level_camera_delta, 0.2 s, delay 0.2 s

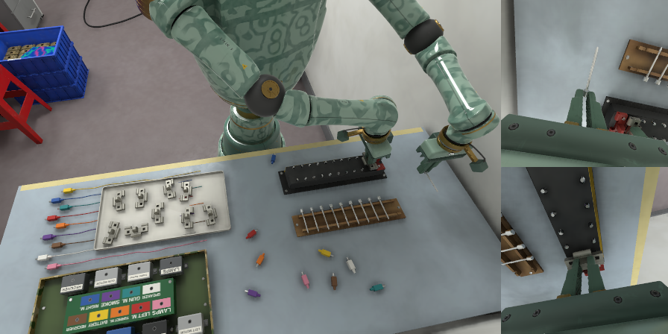R 365 699 476, 25 97 4, -17 0 98, 11. L 504 681 426, 0 100 0, -98 0 -18, 8. Base. Camera 769, 0 84 54, 100 0 0

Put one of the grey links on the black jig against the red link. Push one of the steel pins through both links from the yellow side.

R501509500500500500489 L500500500500500500492 B500500500
